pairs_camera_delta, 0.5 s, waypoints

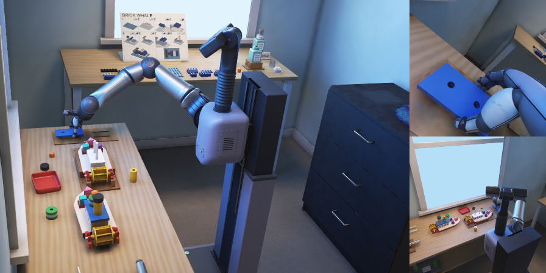R -567 -21 2154, -34 87 36, -33 -47 82, 54, tips 13 6 105, 20 72 105, 5 72 105, -8 34 54. Base. Camera 1063, 11 -88 -46

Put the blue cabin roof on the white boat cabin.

position x=+9 y=-22 z=-25 rotation rx=+0.4 ry=-3.6 rz=-2.0 grip=-16 thumb thumb_x=+2 thumb_y=+30 thumb_z=-5 index index_x=-1 index_y=-15 index_z=-1 middle middle_x=+0 middle_y=-16 middle_z=-3 ring ring_x=+0 ring_y=+0 ring_z=-3 | base forward=+0 left=+0 turn_left=+0.0
